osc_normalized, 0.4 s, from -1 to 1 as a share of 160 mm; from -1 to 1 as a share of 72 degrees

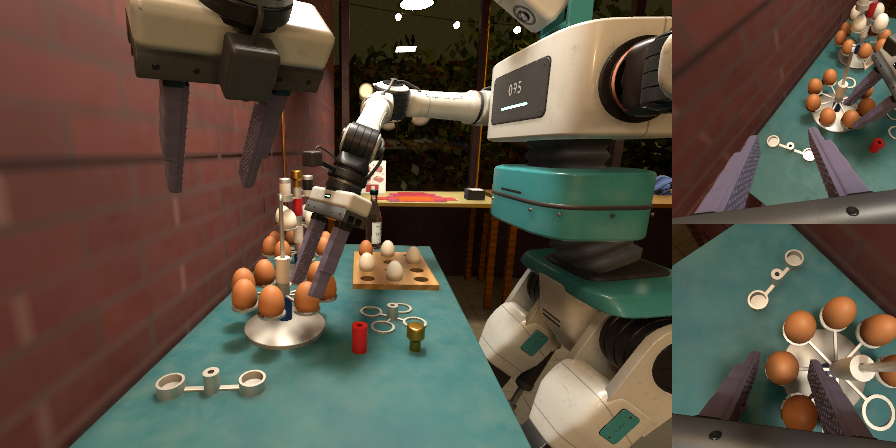R 536 134 115, 36 23 -91, 54 -84 0, 59. L 608 347 316, 38 -60 -71, -84 -54 0, 59. Base. Camera 483 698 339, 1 -98 -21, -100 0 -1

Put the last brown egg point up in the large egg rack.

[-0.144, -0.315, 0.349, -0.024, 0.046, -0.098, 0.07, 0.000, 0.000, 0.000, 0.000, 0.000, 0.000, 0.07, 0.000, 0.000, 0.000]
